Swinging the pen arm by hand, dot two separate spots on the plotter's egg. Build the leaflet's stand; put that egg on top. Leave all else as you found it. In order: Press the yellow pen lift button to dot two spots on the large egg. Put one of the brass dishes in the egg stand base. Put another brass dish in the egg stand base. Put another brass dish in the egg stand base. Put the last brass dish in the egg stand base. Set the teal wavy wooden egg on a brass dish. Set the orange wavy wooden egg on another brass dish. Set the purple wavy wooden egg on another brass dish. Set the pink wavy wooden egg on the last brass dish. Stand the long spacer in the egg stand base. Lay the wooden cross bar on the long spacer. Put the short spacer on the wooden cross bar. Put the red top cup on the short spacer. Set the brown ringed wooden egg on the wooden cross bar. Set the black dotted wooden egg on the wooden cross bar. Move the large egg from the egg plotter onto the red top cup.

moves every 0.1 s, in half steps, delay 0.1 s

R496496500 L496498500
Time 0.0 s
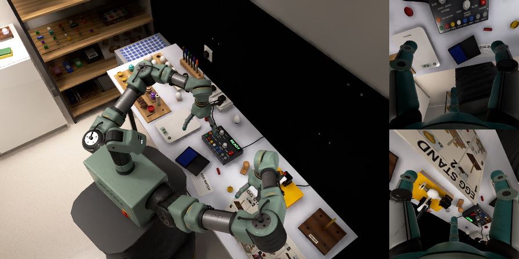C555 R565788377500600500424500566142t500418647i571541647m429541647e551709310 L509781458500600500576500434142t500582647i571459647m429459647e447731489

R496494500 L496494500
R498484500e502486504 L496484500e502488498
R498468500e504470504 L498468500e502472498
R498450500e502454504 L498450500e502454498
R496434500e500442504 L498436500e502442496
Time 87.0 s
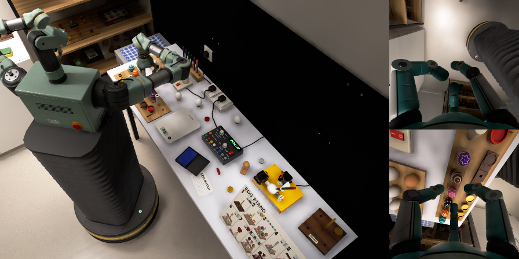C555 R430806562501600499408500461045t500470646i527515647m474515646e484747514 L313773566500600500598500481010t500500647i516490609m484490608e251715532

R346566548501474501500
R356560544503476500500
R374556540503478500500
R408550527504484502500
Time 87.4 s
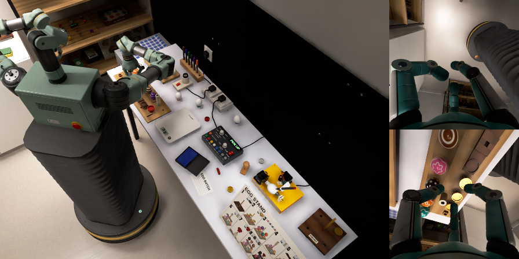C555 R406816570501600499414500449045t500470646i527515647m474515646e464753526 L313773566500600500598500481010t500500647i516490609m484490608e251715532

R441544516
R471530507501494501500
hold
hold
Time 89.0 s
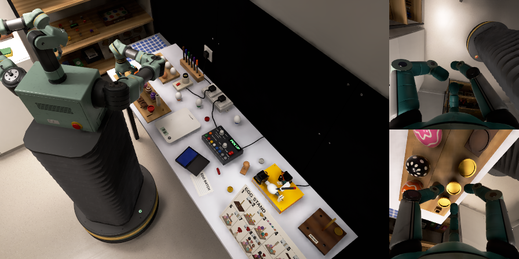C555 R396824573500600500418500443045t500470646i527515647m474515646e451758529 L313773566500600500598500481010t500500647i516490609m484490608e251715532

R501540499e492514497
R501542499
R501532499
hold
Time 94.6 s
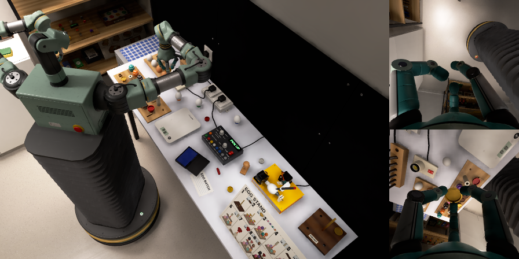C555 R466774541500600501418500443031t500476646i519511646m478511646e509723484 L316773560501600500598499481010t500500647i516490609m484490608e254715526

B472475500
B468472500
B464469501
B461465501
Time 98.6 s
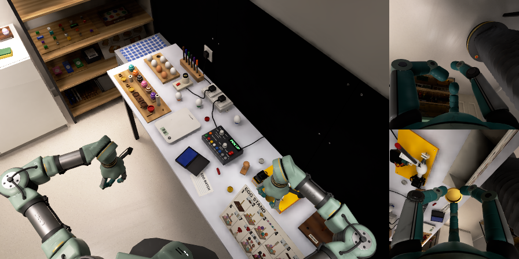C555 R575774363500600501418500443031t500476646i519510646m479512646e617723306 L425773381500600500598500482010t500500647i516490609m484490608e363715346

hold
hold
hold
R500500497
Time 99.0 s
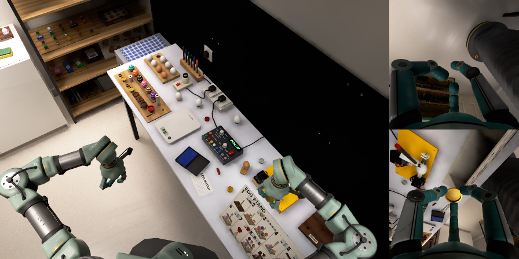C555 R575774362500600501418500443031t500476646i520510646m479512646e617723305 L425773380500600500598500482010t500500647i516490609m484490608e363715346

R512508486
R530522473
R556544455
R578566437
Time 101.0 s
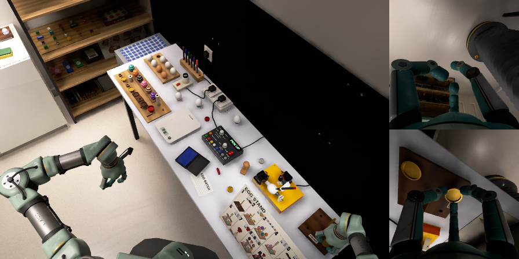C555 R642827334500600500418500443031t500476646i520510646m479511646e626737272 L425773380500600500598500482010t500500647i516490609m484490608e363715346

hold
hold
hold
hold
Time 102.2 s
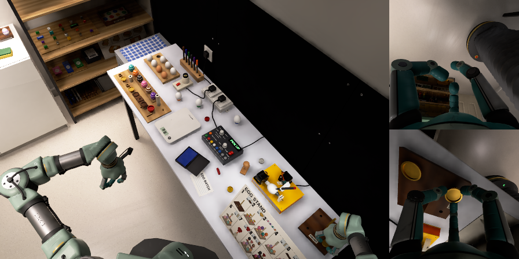C555 R642827334500600501418500443031t500476646i520511646m478511646e626737272 L425773380500600500598500482010t500500647i516490609m484490608e363715346

R497508494
R499508496
R497510497
R499510499
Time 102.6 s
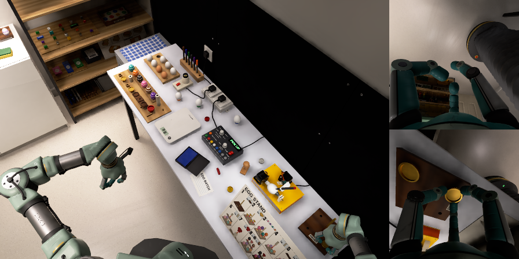C555 R642829334501600500418501443031t500476646i520511646m478511646e626738273 L425773380500600500598500482010t500500647i516490609m484490608e363715346

R499510499
R499508499
Ri496496498m507496497
hold
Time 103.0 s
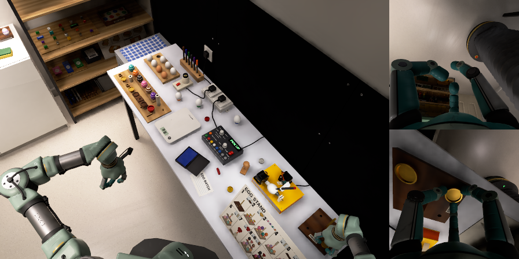C555 R642831334501600500418500443031t500476646i520511646m478511646e625739273 L425773380500600500598500482010t500500647i516490609m484490608e363715346

hold
hold
Rt500503499i498499499m503497499
Rt500501500i499500500m500499500
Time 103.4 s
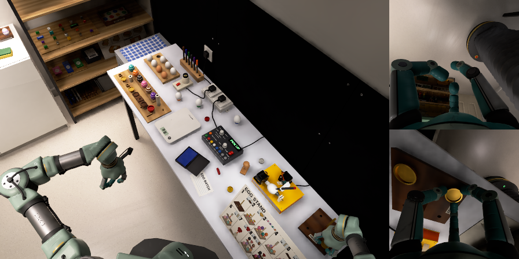C555 R642831334501600500418501443031t500476646i520510646m479512646e625739273 L425773380500600500598500482010t500500647i516490609m484490608e363715346

Rt500498500i501501500m499501500
Rt500497500i502501500m498501500
Rt500496500i504502500m497502500
hold
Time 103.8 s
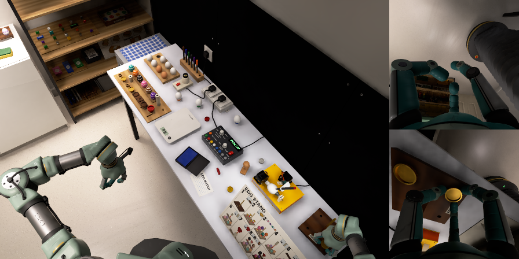C555 R642831334501600500418501443036t500473646i522511646m477513646e625739273 L425773380500600500598500482010t500500647i516490609m483490608e363715346

Rt500498500i504502500
Rt500498500i502502500m499501500
R499496499i502502500m499501500
hold
R499486499
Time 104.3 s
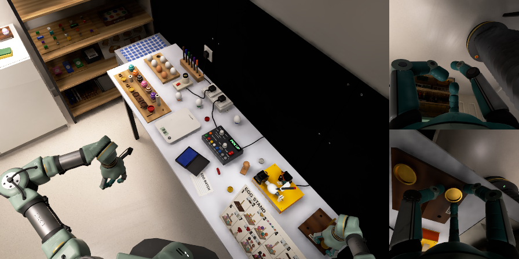C555 R642831334501600500418501443044t500470647i526514646m474515646e625739273 L425773380500600500598500482010t500500647i516490609m484490608e363715346

R499470499
R485448498
R462424494
R430406494
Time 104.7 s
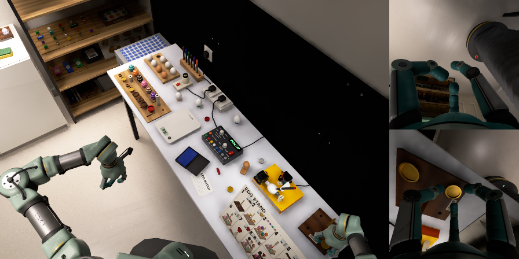C555 R641827334501600500418501443045t500470647i527515646m474515646e626737272 L425773380500600500598500482010t500500647i516490609m484490608e363715346

R403392494
R381390502
R370390520
R368396541e501482540
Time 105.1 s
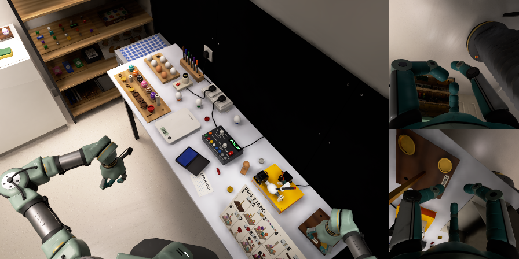C555 R627812333501600500418501443045t500470647i527515646m474515646e627732266 L425773380500600500598500482010t500500647i516490609m484490608e363715346

R368402563e496490571
R371406575e492488596
R373408583e486490613
R373408583
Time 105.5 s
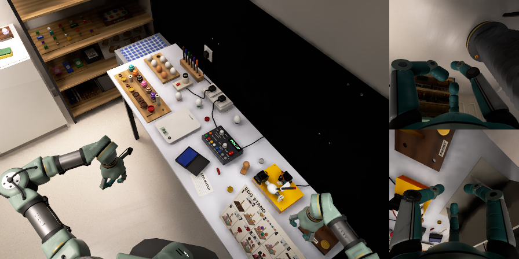C555 R607797343501600500418501443045t500470647i527515646m474515646e626730273 L425773380500600500598500482010t500500647i516490609m484490608e363715346

R370406580
R373408571
R382414560
R401426546
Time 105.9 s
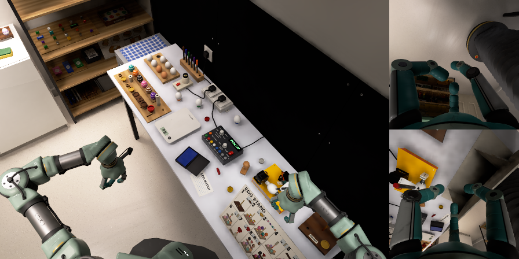C555 R588783355501600500418501443045t500470647i527515646m474515646e623727292 L425773380500600500598500482010t500500647i516490609m484490608e363715346

R423442531
R448460520500500500500
R471476510
hold
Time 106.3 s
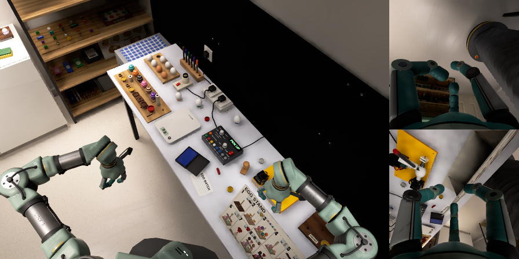C555 R576775360501600500418501443045t500470647i527515646m474515646e618723304 L425773380500600500598500482010t500500647i516490609m483490608e363715346

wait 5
R500498497
hold
hold
B501501500
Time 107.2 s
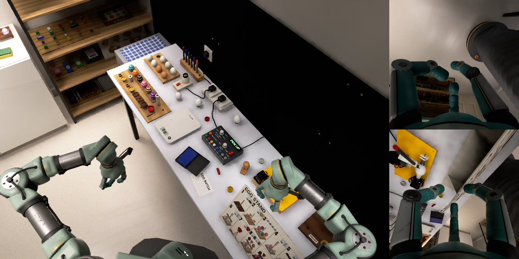C555 R575774361501600500418501443045t500470647i527515646m474515646e617723305 L425773380500600500598500482010t500500647i516490609m484490608e363715346

B503503500
B507506500
B512510500
B516514500
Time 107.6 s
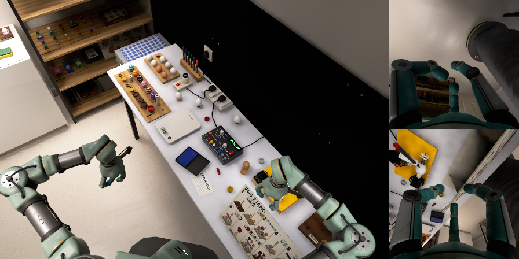C555 R574774362501600500418501443045t500470647i527515646m474515646e616723307 L424772382500600500598500482010t500500647i516490609m483490608e362715348

B520517500
B524520500
B527524500
B530527500
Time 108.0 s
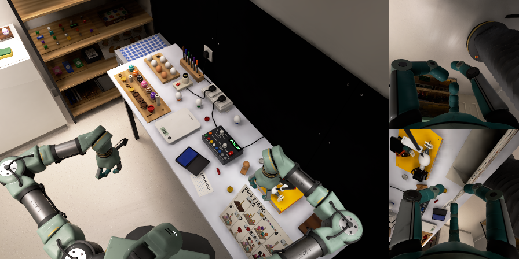C555 R568774373501600500418501443045t500470647i527515646m474515646e611723316 L418773392500600500598500482010t500500647i516490609m484490608e357715357

B534530500
B538532500
R497498500 B540535500
B543538500
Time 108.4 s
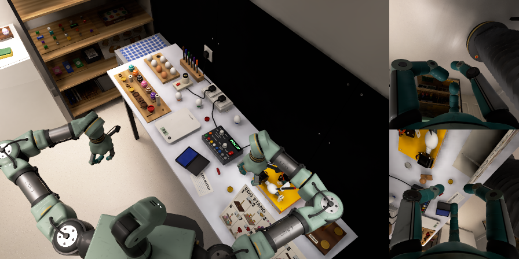C555 R558774389501600500418501443045t500470647i527515646m474515646e601723332 L408773409500600500598500482010t500500647i516490609m483490608e347715373

B546540500
B549542500
B551544501
B552546500
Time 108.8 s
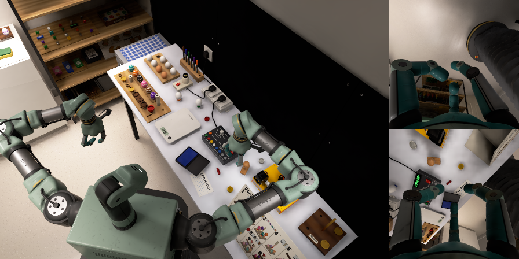C555 R545774412501600500418501443045t500470647i527515646m474515646e588723354 L394773431500600500598500482010t500500647i516490609m484490608e334715394

B554547500
B556548500
B557549501
B557550500
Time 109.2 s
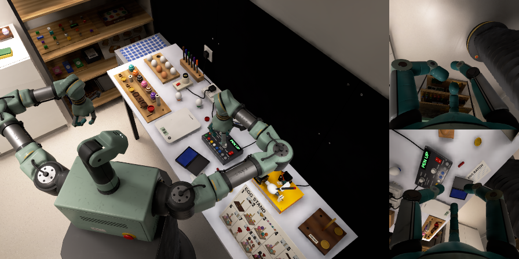C555 R529774438501600500418501443045t500470647i527515646m474515646e573723379 L379773457500600500598500482010t500500647i516490609m484490608e319715420

B558551500
B559551500
B559551500
B558551500
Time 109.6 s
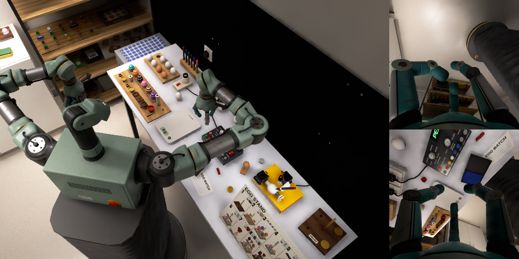C555 R512774466501600500418501443045t500470647i527515646m474515646e556723407 L362773485500600500598500482010t500500647i516490609m484490608e302715447

B557550500
B557549500
B556549500
B554548500
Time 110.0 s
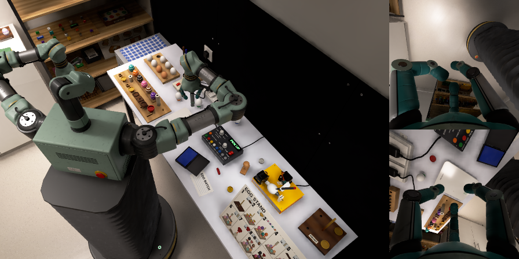C555 R496774493501600500418501443045t500470647i527515646m474515646e540723434 L345773512500600500598500482010t500500647i516490609m483490608e285715475

B552546500
B550544501
B548542501
B546540500
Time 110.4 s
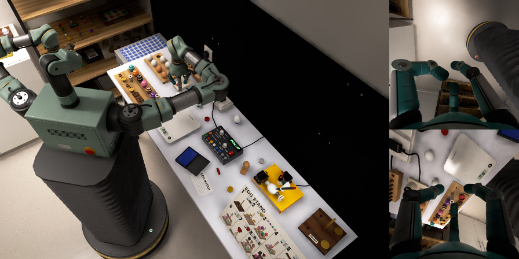C555 R480774518501600500418501443045t500470647i527515646m474515646e525723460 L330773537500600500598500482010t500500647i516490609m484490608e270715500

B544537500
B541535500
B537532500
B534530500
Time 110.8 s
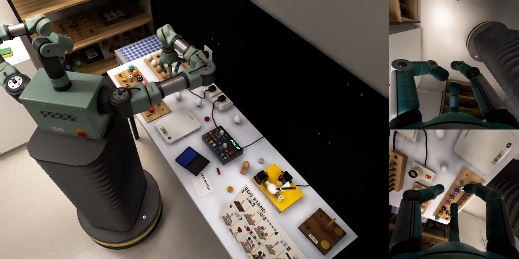C555 R468774539501600500418501443045t500470647i527515646m474515646e512723481 L318773558500600500598500482010t500500647i516490609m484490608e257715521

B531527500
B527524500
B523520500
B519517500
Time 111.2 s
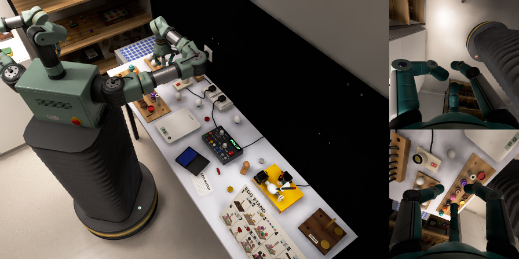C555 R459774553501600500418501443045t500470647i527515646m474515646e503723496 L309773572501600500598499482010t500500647i516490609m484490608e248715536

B516513500
B512510500
B508507500
hold
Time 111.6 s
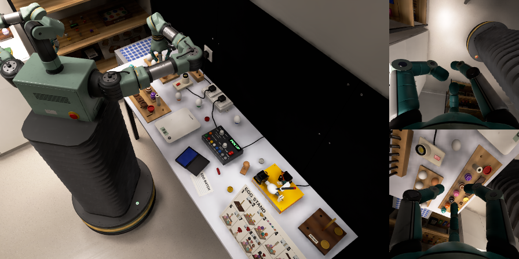C555 R455774560501600500418501443045t500470647i527515646m474515646e498723504 L305773579500600500598500482010t500500647i516490609m483490608e244715544

hold
hold
hold
hold
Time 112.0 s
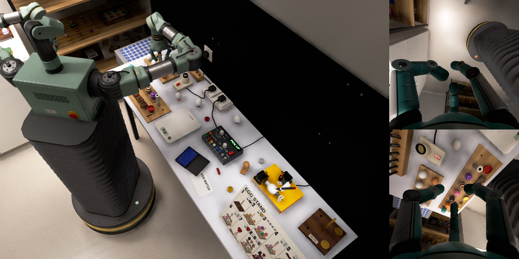C555 R455774560501600500418501443045t500470647i527515646m474515646e498723505 L305773579500600500598500482010t500500647i516490609m484490608e243715545

hold
hold
hold
hold
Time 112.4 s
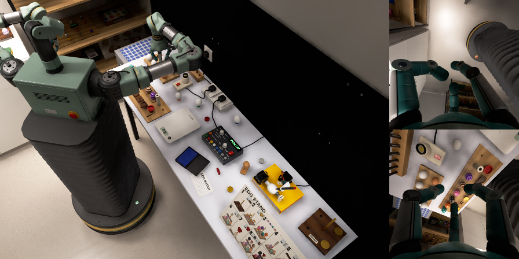C555 R455774560501600500418501443045t500470647i527515646m474515646e498723505 L305773579500600500598500482010t500500647i516490609m484490608e243715545

hold
hold
hold
R484508503
R465520509500498500500
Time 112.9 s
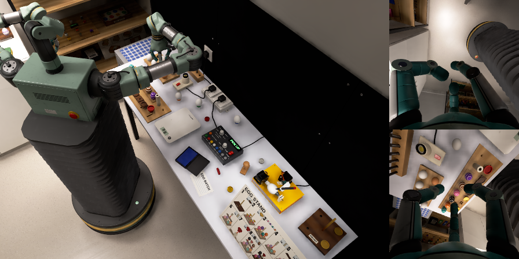C555 R455774560501600500418501443045t500470647i527515646m474515646e498723505 L305773579500600500598500482010t500500647i516490609m484490608e243715545

R438540521500494500500
R412558531500492500500
R389576541500492500500
R371588545501492501500
